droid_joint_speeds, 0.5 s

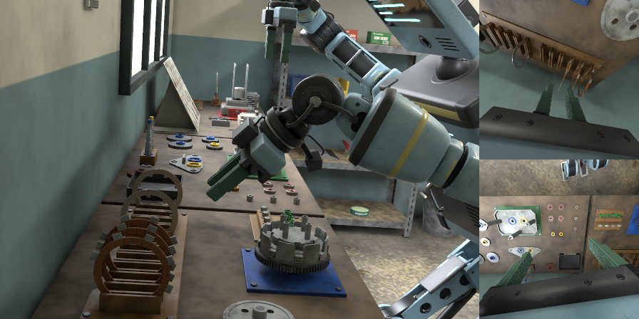R joints 169 49 -97 93 -58 115 -131, 458 -295 362, 0 0 -100, 0 100 0, 110. L joints 116 42 -62 76 77 -68 21, 737 267 187, 59 -33 -74, 24 94 -23, 24. Torso joints 288. Base. Camera 946 1064 434, -28 -93 -24, -96 27 8

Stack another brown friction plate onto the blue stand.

[0.00, 0.00, 0.00, 0.00, 0.00, 0.00, 0.00, 0.00, -0.03, -0.28, -0.28, -0.33, -0.46, 0.33, -0.02, 0.78, -0.001, 0.000, 0.000, 0.000]
